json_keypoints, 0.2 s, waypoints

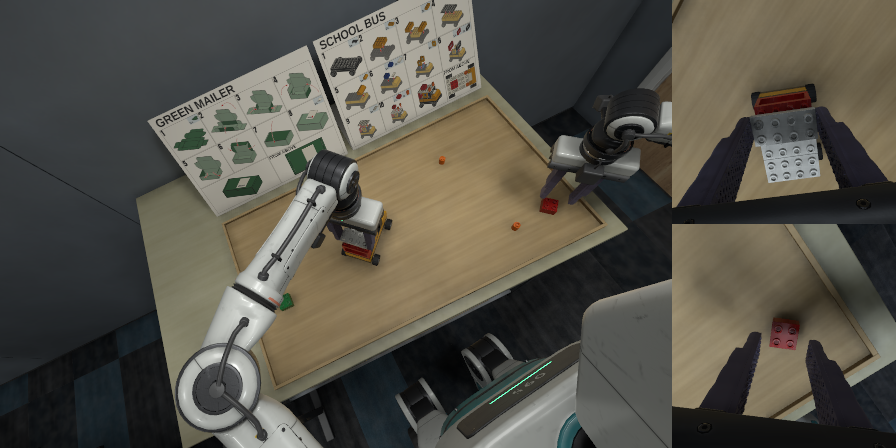R 359 -383 73, 0 0 -100, -79 -62 0, 46. L 505 59 140, 0 0 -100, 79 61 0, 63. Base. Camera 240 125 811, 42 -7 -90, -50 -85 -17
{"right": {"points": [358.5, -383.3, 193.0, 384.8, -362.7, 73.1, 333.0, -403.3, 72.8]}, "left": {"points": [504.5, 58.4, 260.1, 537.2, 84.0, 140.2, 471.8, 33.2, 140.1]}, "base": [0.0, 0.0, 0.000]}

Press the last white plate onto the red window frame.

{"right": {"points": [358.4, -383.3, 193.0, 384.6, -362.6, 73.2, 332.8, -403.2, 72.9]}, "left": {"points": [504.4, 58.4, 260.3, 533.0, 81.3, 140.3, 475.7, 36.3, 140.2]}}
